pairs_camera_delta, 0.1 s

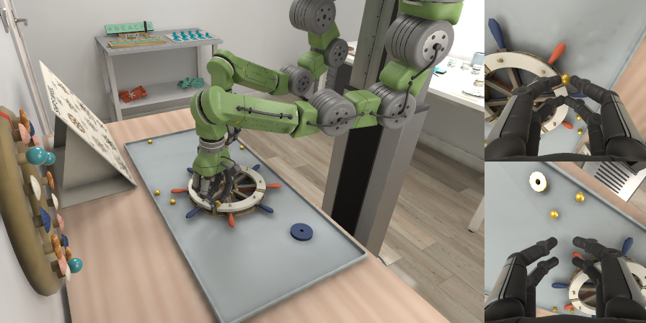R -66 -72 1150, -3 85 53, 86 29 -42, 23, tips 18 -19 147, 18 20 146, -18 19 146, -18 -19 147. L -76 93 886, -3 85 53, -71 35 -61, 10, tips 19 14 147, 18 -13 146, -18 -6 146, -18 5 145. Base. Camera 630, 3 -84 -54

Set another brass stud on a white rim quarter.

R: position x=+0 y=-11 z=+32 rotation rx=+0.6 ry=+0.3 rz=+0.0 grip=+1 thumb thumb_x=+0 thumb_y=+0 thumb_z=+0 index index_x=+0 index_y=+0 index_z=+0 middle middle_x=+0 middle_y=+0 middle_z=+0 ring ring_x=+0 ring_y=+0 ring_z=+0 | L: position x=+26 y=-11 z=+21 rotation rx=+0.3 ry=+0.4 rz=-0.5 grip=-10 thumb thumb_x=+0 thumb_y=-11 thumb_z=-5 index index_x=+0 index_y=+16 index_z=-7 middle middle_x=+0 middle_y=+15 middle_z=-8 ring ring_x=+0 ring_y=-14 ring_z=-7 | base forward=+0 left=+0 turn_left=+0.0
